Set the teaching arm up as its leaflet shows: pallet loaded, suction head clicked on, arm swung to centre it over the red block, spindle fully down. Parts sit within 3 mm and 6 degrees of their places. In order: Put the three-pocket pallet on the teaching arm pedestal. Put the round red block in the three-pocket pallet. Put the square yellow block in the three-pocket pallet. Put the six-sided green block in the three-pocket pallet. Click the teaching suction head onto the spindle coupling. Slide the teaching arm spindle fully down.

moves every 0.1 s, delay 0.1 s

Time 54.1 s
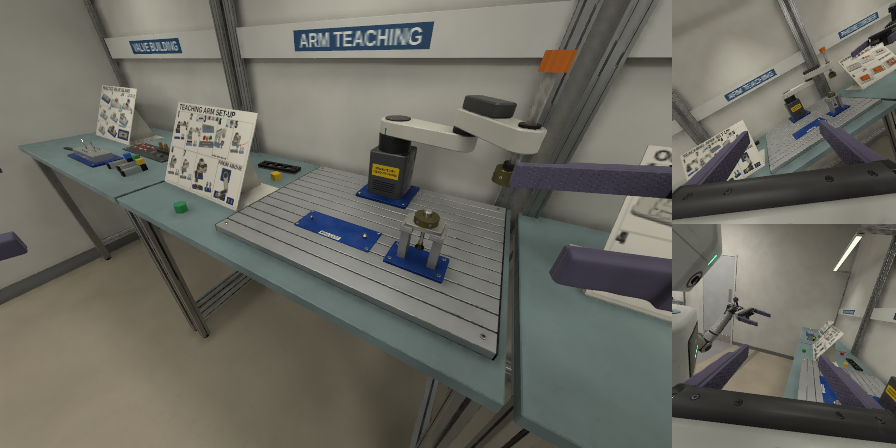C534 R543525289407507536536497593128e627583229 L414531306569507572566535433128e384588218

hold
R500498500 L500498500
R500493500e500493500 L500493500e500493500
R500485500e499485499 L500485500e501485500
R500479500e500479500 L500479500e500479500
R500475500e502476503 L500475500e498476501
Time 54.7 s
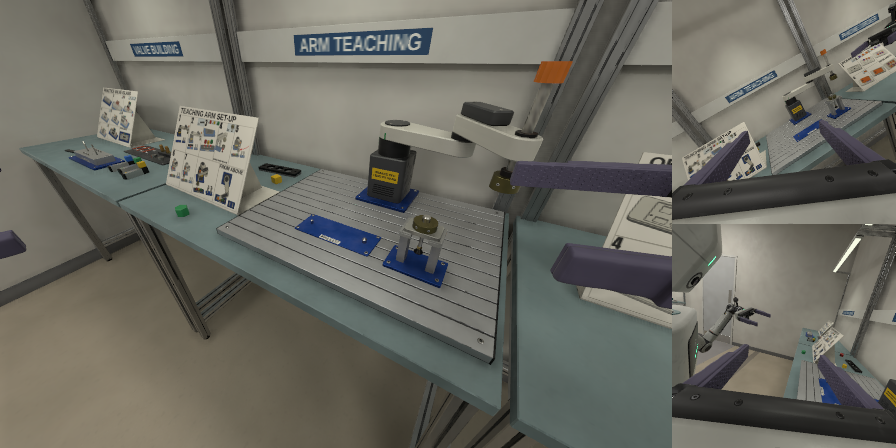C534 R543525289407507536536497593128e627584229 L414530306569507572566535433128e384589218

R500474500e503475503 L500474500e497475501
R500477500e501478501 L500477500e499478500
R500480500e499480499 L500480500e501480500
R500479500e499480499 L500480500e501480500
R500479500e500479500 L500479500e500479500
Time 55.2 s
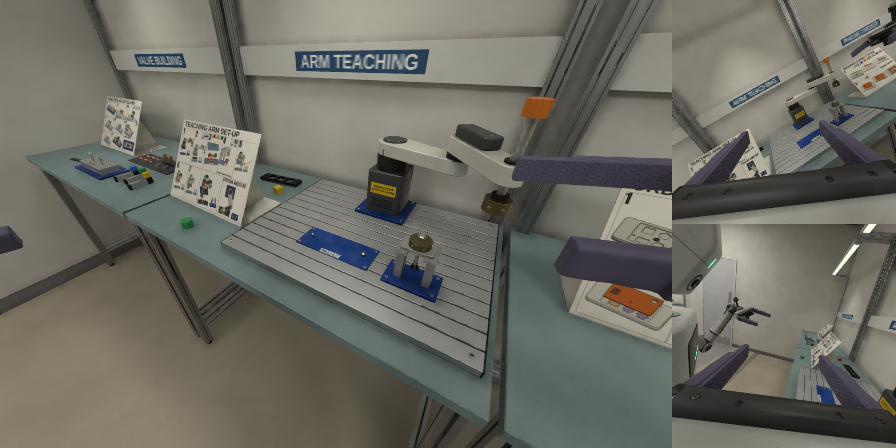C534 R543524289407507536536497593128e628582230 L414529306569507572566535433128e383588218

R500479500e500479500 L500479500e499479500
R500480500e500480499 L500480500e500480500
R500481500e499481499 L500480500e500480500
R500483500e498483498 L500482500e501482499
R500487500e496486496 L500487500e503485498
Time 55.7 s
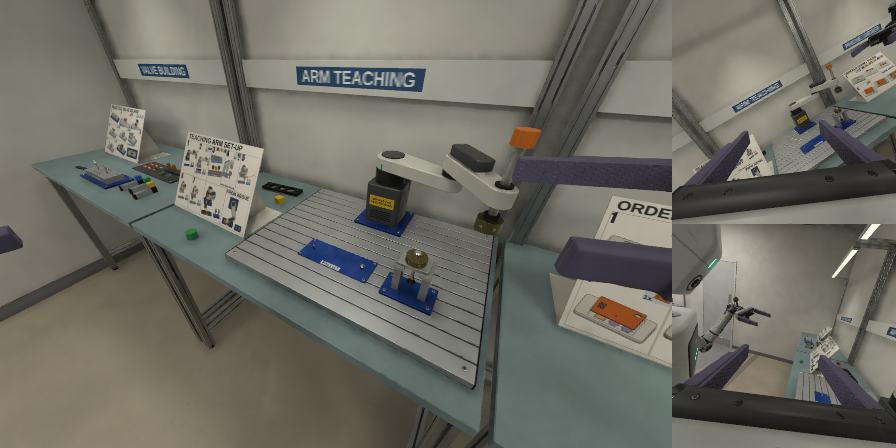C534 R543524289407507536536497593128e628582230 L414529306569507572566535433128e383588218

R500493500e497493497 L500494500
hold
R500500500
hold
hold
hold
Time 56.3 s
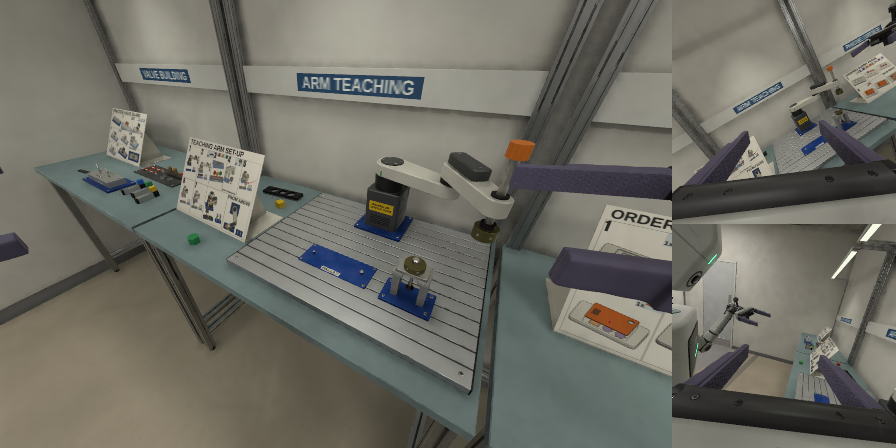C534 R543525289407507536536497593128e627583229 L414531306569507572566535433128e384588217

hold
R500499501
R499499502499499501500
R499498502499499502500e498503506
R499498503499498502500e497505510
R498498504498498503500e497505511
R497498505497498503500e497504512
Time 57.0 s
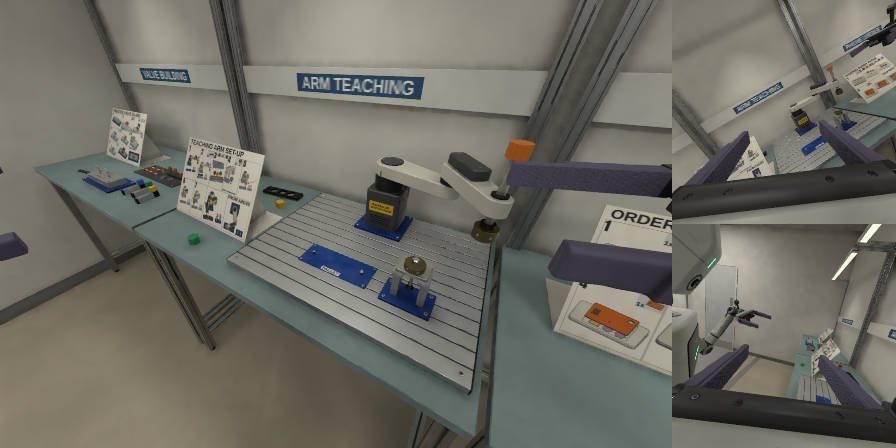C534 R543525290406505534534499594128e627584231 L414531306569507572566535433128e384588218

R496497505497497503500e496504515
R495497506497496503500e495504517
R494497507497496503500e495505519
R492497507496496503500e494504521
R490496507496495503500e493503523
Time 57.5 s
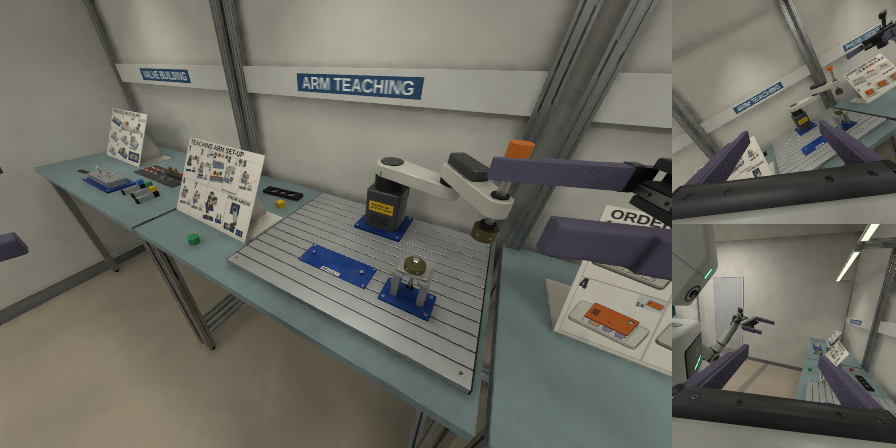C534 R540523293404501528528506596128e624586240 L414531306569507572566535433128e384588217

R488497508496495503500e492502524
R486497508495494502500e492501526
R484497508495494501500e492498528
R482498508495494499500e492496529
R480499507495494498500e491494530
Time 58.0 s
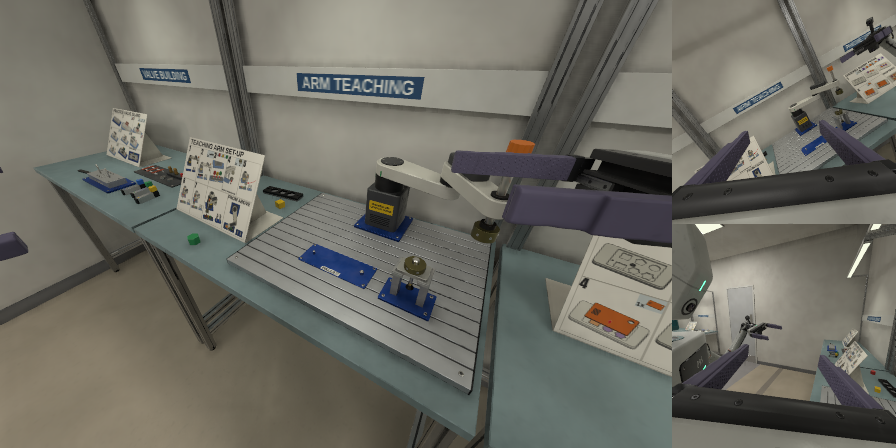C534 R533522298401499517516515597128e621586254 L414531306569507572566535433128e384588217

R478499507495493498500e490492530
R476500507495493497500e490490530
R474501506495494495500e490486530
R473503506495495493500e490483529
R472504506496496492500e490481528
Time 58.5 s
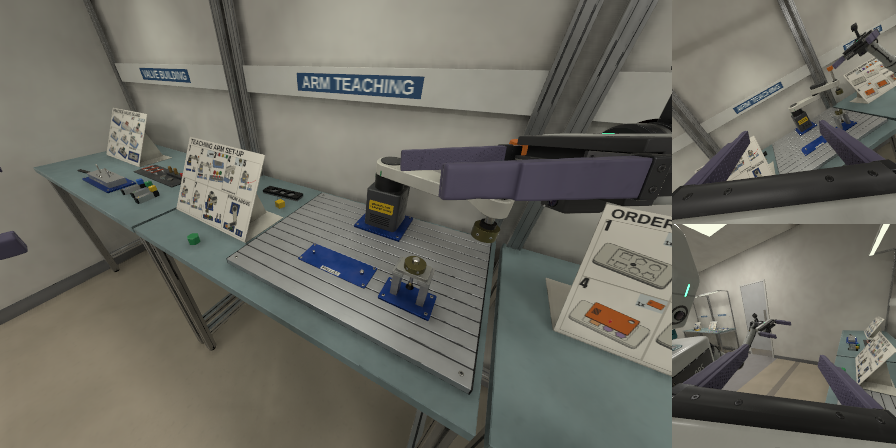C534 R521521302400506503505525597128e616581271 L414530306569507572566535433128e384588218

R472506506496497491500
R473508506496497490500
R474510506497498488500e492473523
R475512507498500487500e495469520
R478513509499502487500e495470517
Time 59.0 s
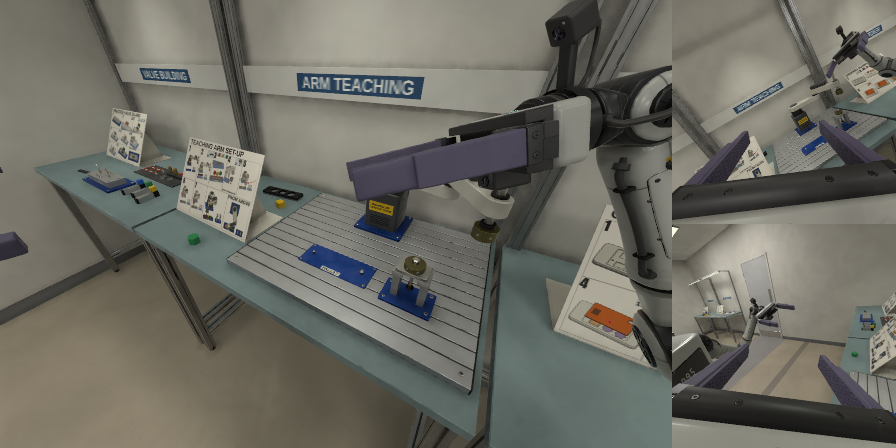C534 R505525305403525495503531595128e610568286 L414531306569507572566535433128e384588217

R482514511499503487500e494470515
R485515513499504486500e495468513
R488516516500505486500e497468510
R491515518501507487500e495467508
R496514519501508487500e497468505
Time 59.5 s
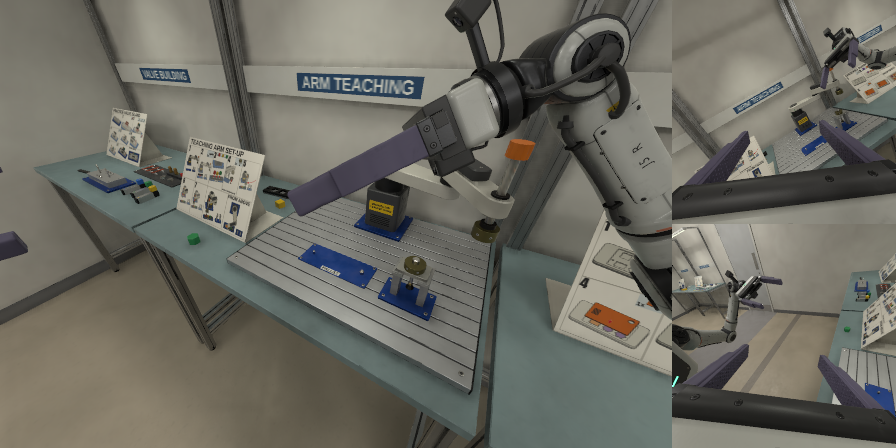C534 R495533312413549499516531594128e607551294 L414530306569507572566535433128e384588218

R500514520501509487500e498468503 Le501501500
R503513523502510488500e498471501
R506510524503510488500e500472499
R510508524503510489500e500471497
R512506524503510490500e500473496
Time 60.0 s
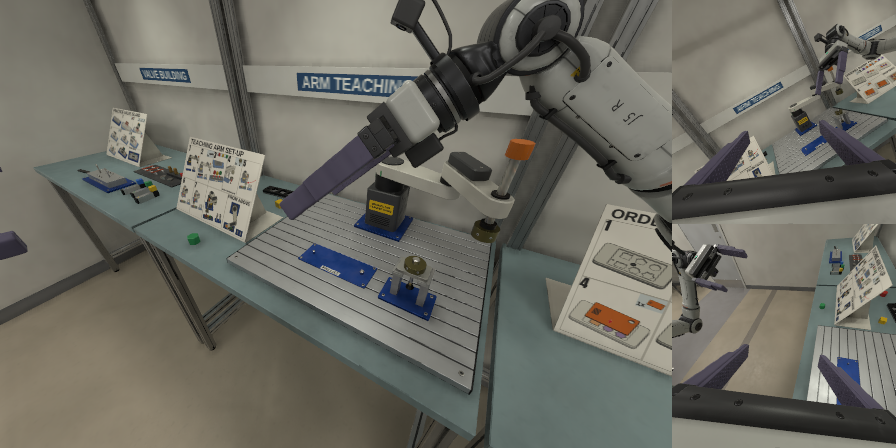C534 R496541323428568514538522590128e605534296 L414530306569507572566535433128e384588218

R514505524503510491500e500476495
R515503523503510492500e500479495
R516501521503510493500e500481495
R516500519503509494500e500481494
R515500517503508494500e501484494
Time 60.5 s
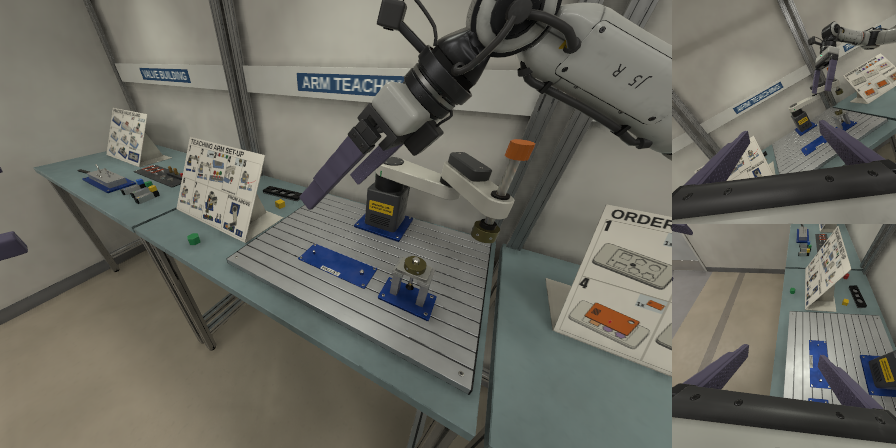C534 R503543336445578530557510581128e605522293 L414531306569507572566535433128e384588218

R514499515502507495500e500487495
R512498512502506496500e501489495
R511498510502505497500e501492496
R508498508501504498500e501494497
R506499505501503499500
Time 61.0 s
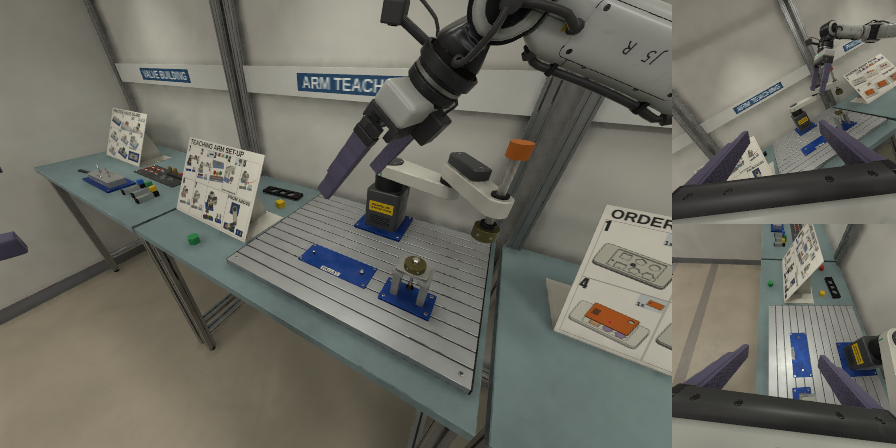C534 R511543344456581539568501574128e606515290 L414531306569507572566535433128e384588218

hold
hold
hold
B500500501
B500500507
B501500517
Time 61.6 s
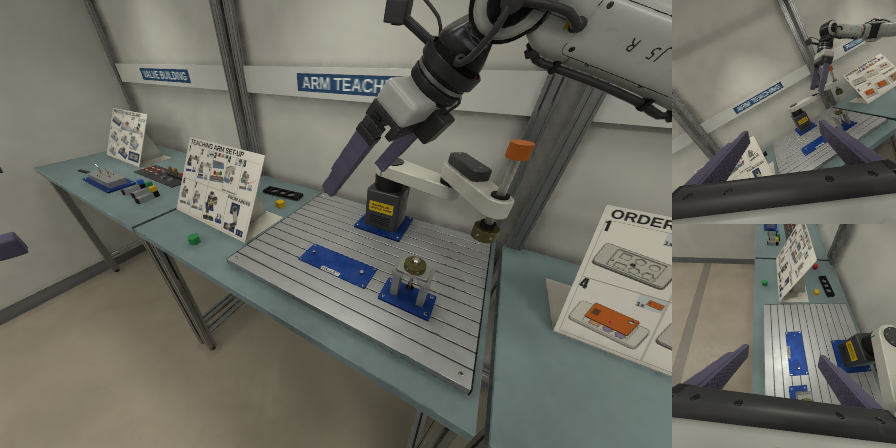C534 R512542345457581541570500572128e606514290 L414531306569507572566535433128e384588218

B502500527
R499500501 L498500500 B502500536
R499500501 B502500545
L499500499 B503500554
R499500499 B503500561
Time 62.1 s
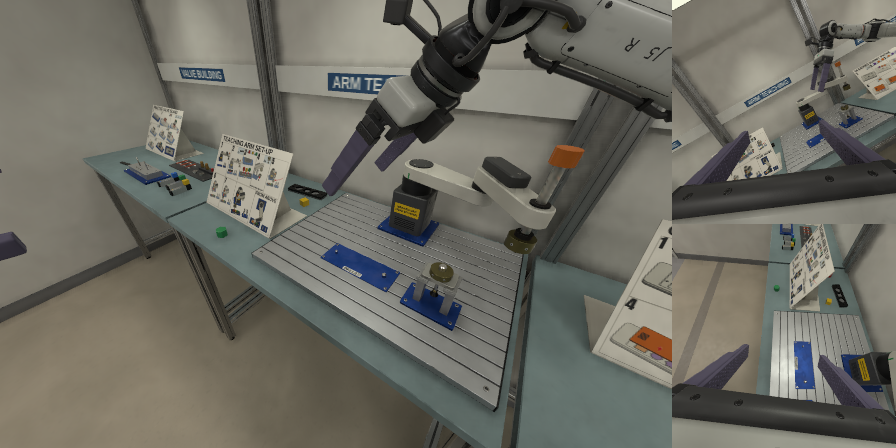C534 R512542345457581541569500572128e606514290 L414531306569507572566535433128e384588218

R499500500 B504500566
R499500500 L500500499 B504500571
B504501575
B504501578
B504500579
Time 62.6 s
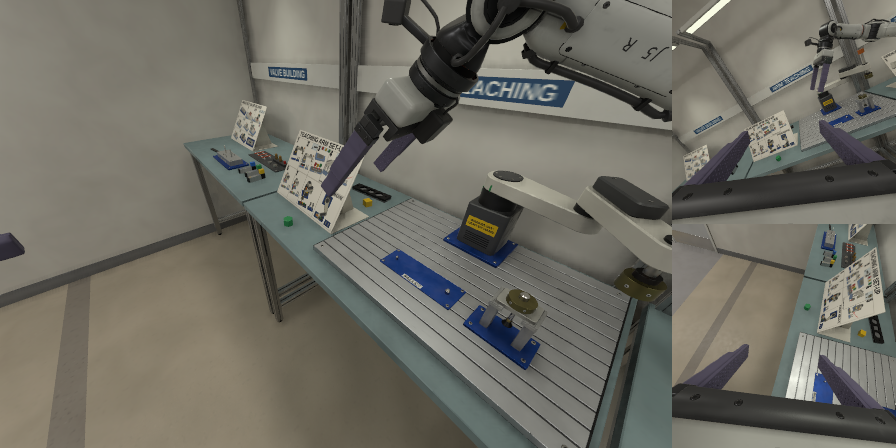C534 R512542345457581541569500572128e605514290 L414531305569507572566535433128e384588217

B504500579
B504500578
B504500576
B504500572
B504501567
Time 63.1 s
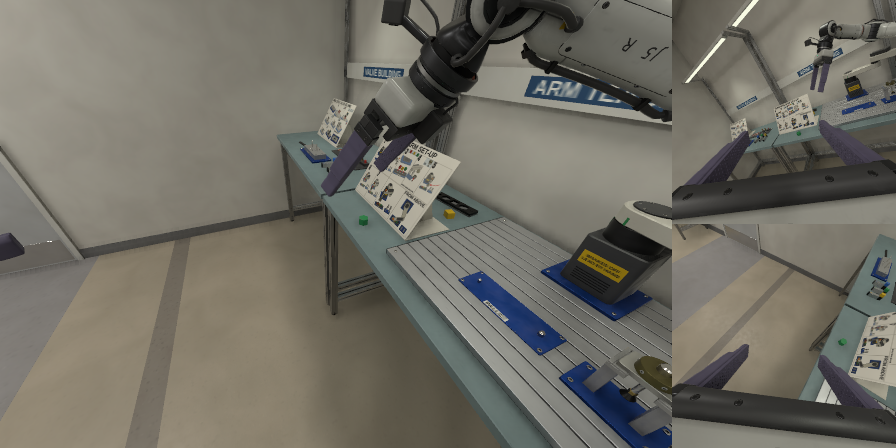C534 R512542345458581541569500572128e606514290 L414531305569507572566535433128e384588217

B504500561
B503500554
R501500500500500500500 B502500546
L501500500 B502500538
B502500529
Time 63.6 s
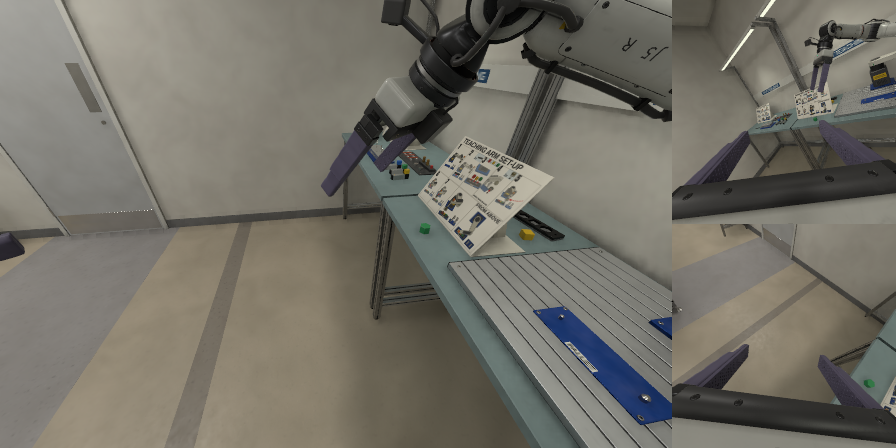C534 R512542345458581541570500572128e605514290 L414531305569507572566535433128e384588217

R501500500 L501500501 B501500519
B500500509
R502499500 L502499501
L501500501
hold
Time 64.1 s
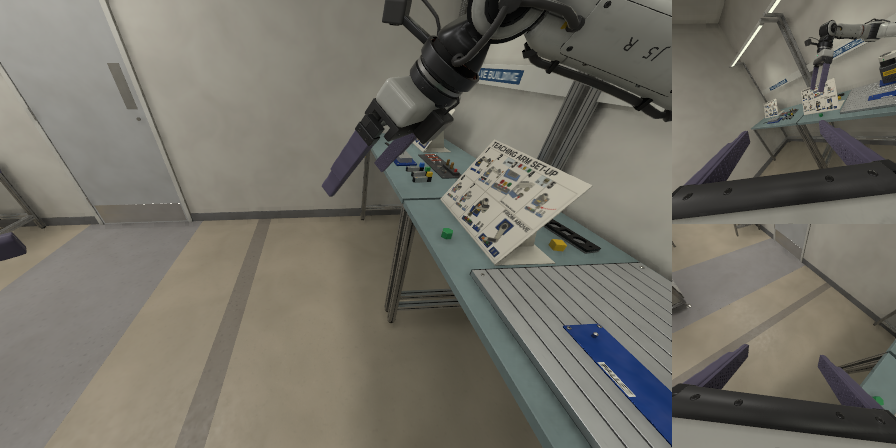C534 R512542345458581541570500572128e606514290 L414531306569507572566535433128e384588218

hold
hold
hold
hold
B502500499
B507500496
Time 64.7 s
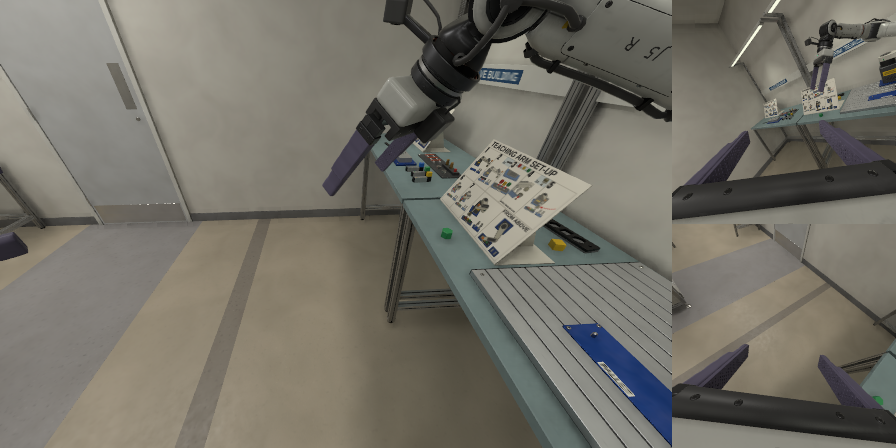C534 R512542345458581541569500572128e606514290 L414531306569507572566535433128e384588218

B514500493
B521500489
B527500486
B532499483
B538499480
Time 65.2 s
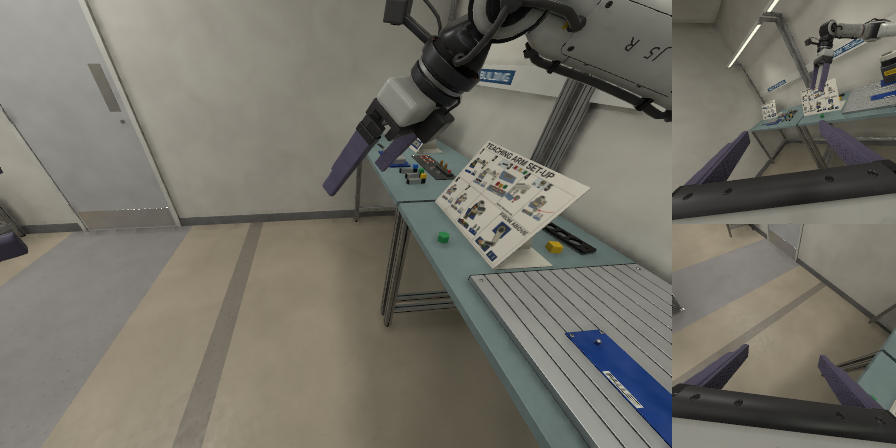C534 R512542345458581541570500572128e606514289 L414531306569507572566535433128e384588215

R501500501 B544499477
B549499474
B554499471
L501500501 B558498469
B561498467
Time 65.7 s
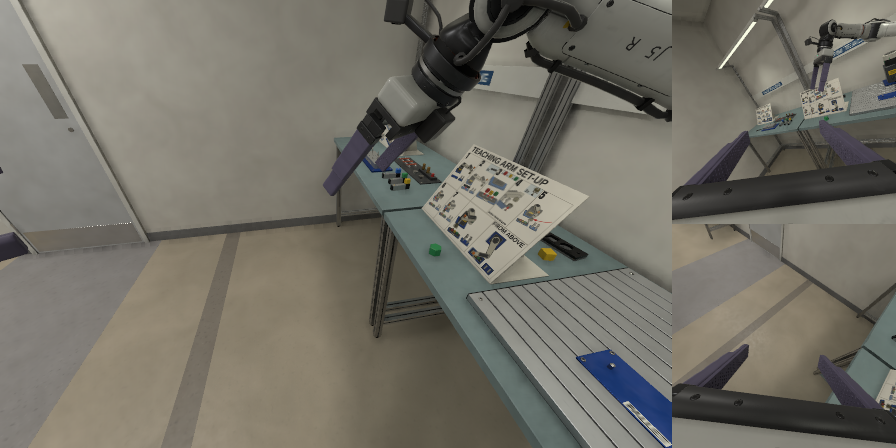C534 R513542345458581541570500572128e606514288 L414531306569507572566535433128e384588213

B564498466
B567498465
B569498463
B571497462
B572497462
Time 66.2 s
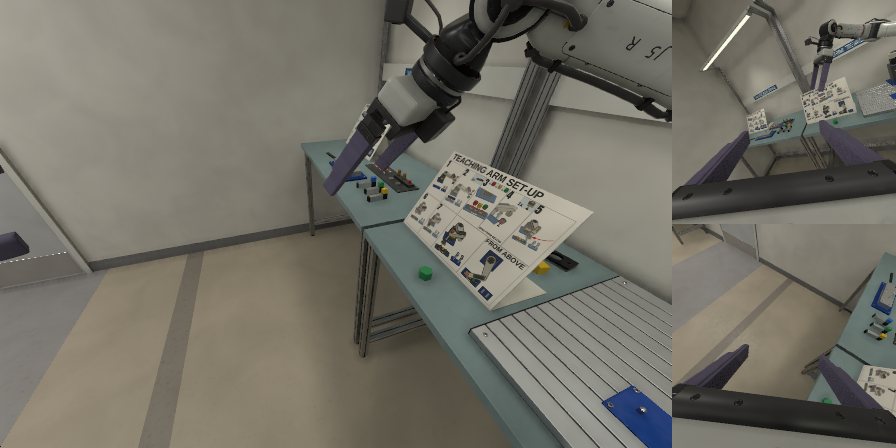C534 R513542345458581541569500572128e606514287 L414531306569507572566535433128e385588212

B572497462
B572498462
B571498462
B570498463
B568497464
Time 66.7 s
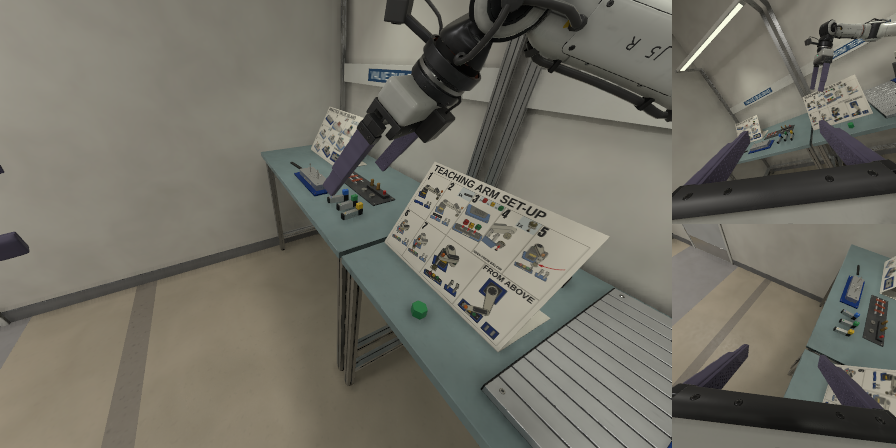C534 R513542345458581541569500572128e606514287 L414531306569507572566534433128e385588212

B565498465
B562498467
B559498469
B555498471
B550499473
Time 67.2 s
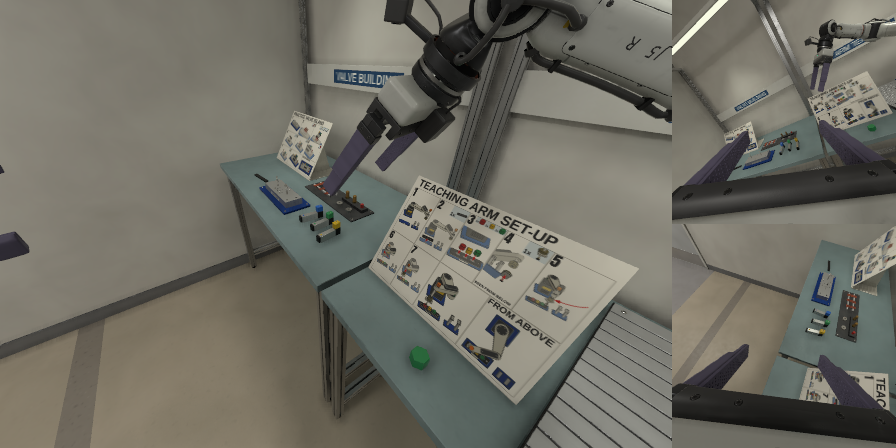C534 R513542345458581541569500572128e606514288 L414531306569507572566535433128e384588213

B545499476
B539500479
R500500499 B534500482
B528500485
B522499488
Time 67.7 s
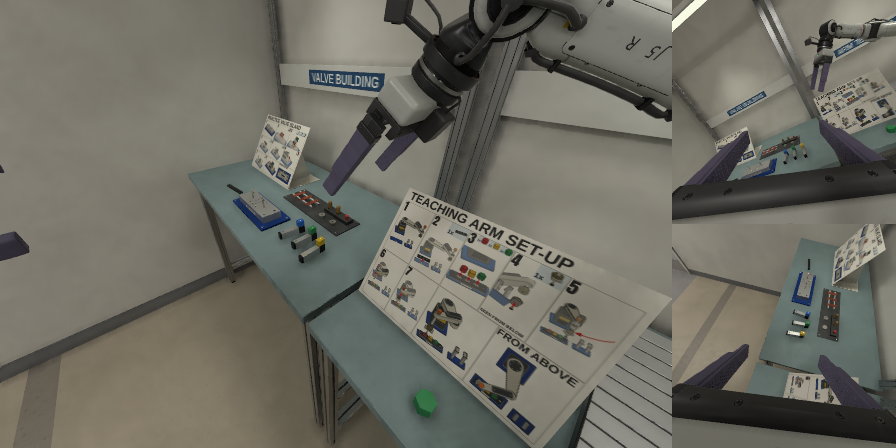C534 R513542345458581541569500572128e606514289 L414531306569507572566535433128e384588215

B516500492
R500499499 L500499498 B509500495
hold
hold
hold
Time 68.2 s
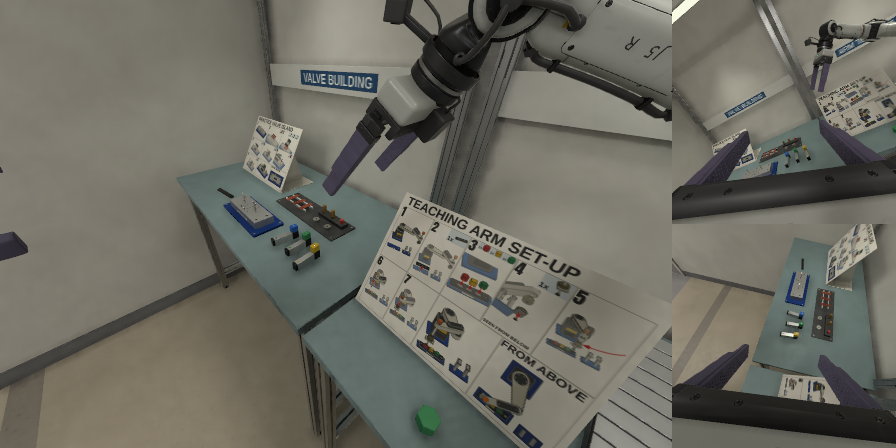C534 R512542345458581541569500572128e606514290 L414531306569507572566535433128e384588218

hold
hold
hold
R506500499 L501500500499501501500
R513501498500500500494 L502500501499502503496
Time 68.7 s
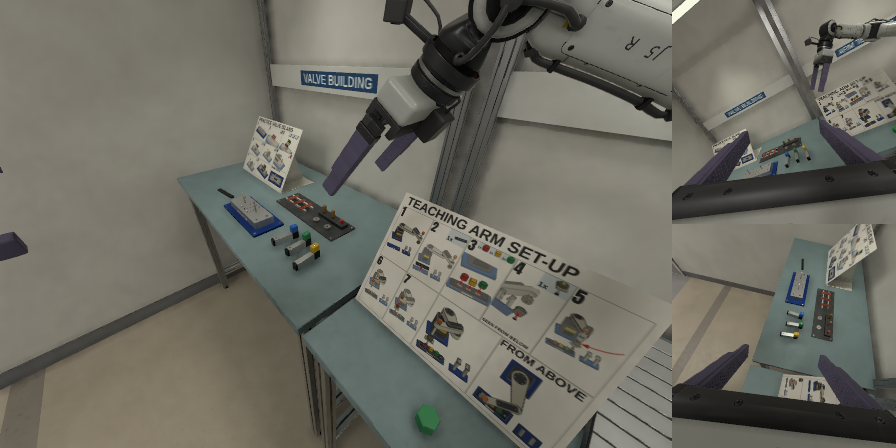C534 R513542345458581541569500572128e606514290 L414531306569507572566535433128e384588218

R524503497 L505499502498504507500
R535504496500500500488 L507499503496506509492
R544505494 L508499504495507511500
R550505493500500500495 L508499504494508513496
R552505493 L508499504494508514500
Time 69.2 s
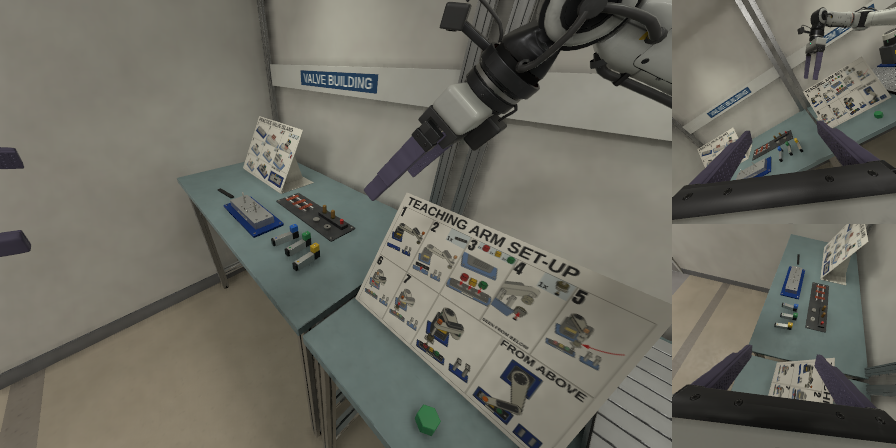C534 R530544343457581541569500572111e617520282 L417531307574523563552539425116e378578221

R552506493499500500494 L507499504494508514496
R552506494 L507500504494508513500
R551506494499500499494 L507499504494509513496
R551505493 L507499504494509514500
R552505493500500499494 L507499504494508514496e504471526
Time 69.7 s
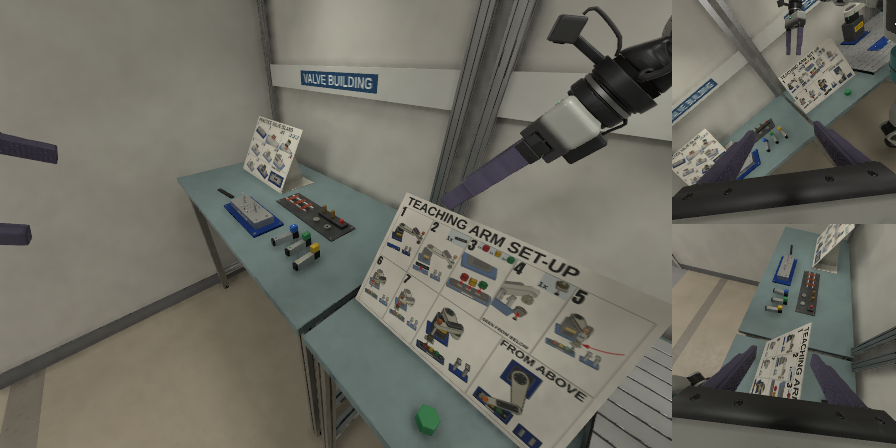C534 R559547339457581541569500572099e631530266 L421530309574549546528541413108e374560233

R553506494 L507499503495508514500e504469521
R552505493500500500495 L506498503495508513496e506468521
R551506494 L506501504494506513500e507470519
R550507495499500500496 L508505505493504513496e507473516
R547511500 L510508506492501513500e508476512
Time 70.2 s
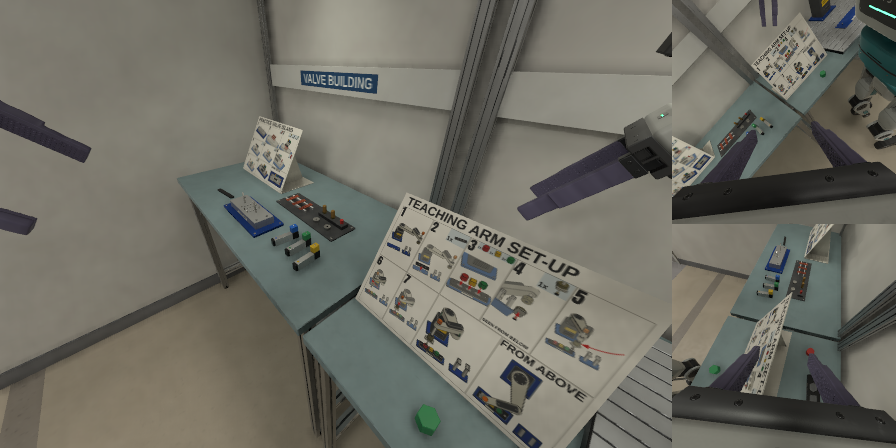C534 R587550335457580541569500572084e637538250 L425530311563572529505534406096e377544246

R543518506 L511512506491498513496e507479509
R538525513 L512516506491495513500e507482508
R534529520 L513517506491493512496e508482509
R531533524 L514518506491493512500e510483511
R529535525 L514518506490493512496e512482512
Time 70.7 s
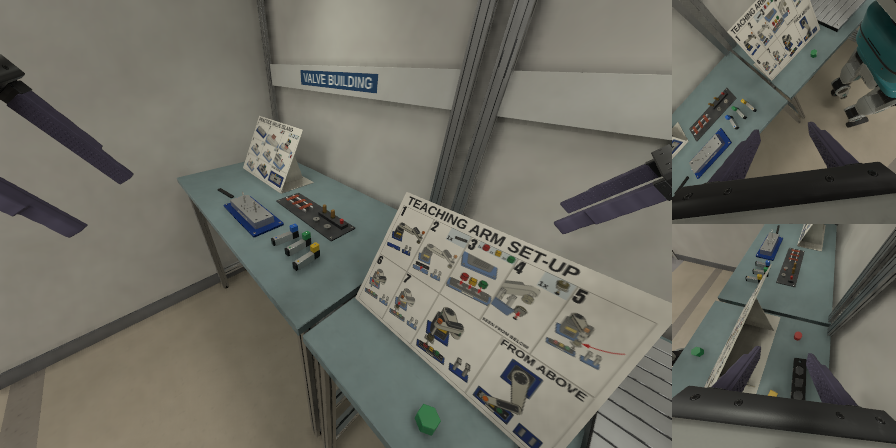C534 R609562341456581540569501572084e638541246 L432538314542589519505518402088e382531252

R526537523 L514518506490493512500e515481514
R522538520 L513517505491494512497e517482515
R516539515 L512515504492494511500e516483512
R511540510 L510512504493495509500e515484510
R506542505 L507508503495496506500e512487507
